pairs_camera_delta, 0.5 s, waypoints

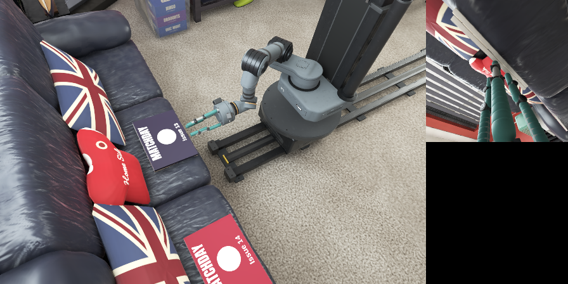R -98 -61 1234, -88 41 -22, 4 53 85, 40. Base. Camera 1443, 1 -54 -84

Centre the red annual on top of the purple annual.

position x=+55 y=+59 z=-67 rotation rx=+4.1 ry=+4.6 rz=-5.8 grip=-40 | base forward=+0 left=+0 turn_left=+0.0
